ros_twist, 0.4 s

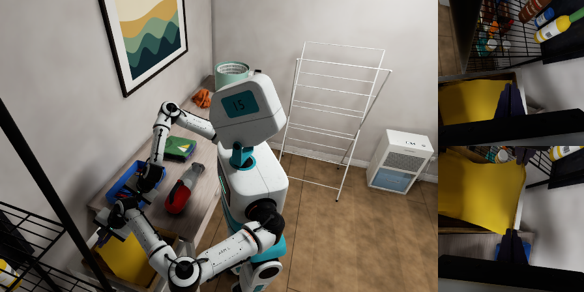R 542 -91 205, 53 -17 -83, 71 -46 54, 3. L 640 61 205, 56 -12 -82, 70 -46 54, 3. Base. Camera 321 696 1111, -17 -76 -62, -97 23 0

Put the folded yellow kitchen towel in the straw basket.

right_twist: {linear: {x: 0.050, y: -0.031, z: -0.032}, angular: {x: 0.00, y: 0.00, z: 0.00}}
right_gripper: {position: 0.001}
left_twist: {linear: {x: 0.050, y: -0.032, z: -0.031}, angular: {x: 0.00, y: -0.01, z: 0.00}}
left_gripper: {position: 0.000}
cmd_vel: {linear: {x: 0.000, y: 0.000}, angular: {z: 0.000}}
